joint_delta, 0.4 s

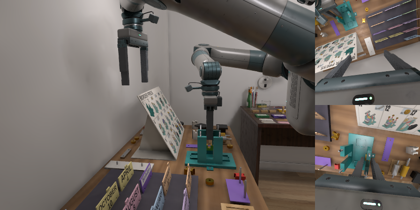R joints 102 16 -103 129 -87 75 -80, 401 -8 92, 0 0 -100, 19 -98 0, 28. L joints 118 30 -99 86 -66 97 -124, 633 166 328, 0 0 -100, 0 100 0, 128. Torso joints 662. Camera 281 793 363, 39 -90 -17, -92 -39 -3

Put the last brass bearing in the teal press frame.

R568431564399618528519498 L499500500500500500499500
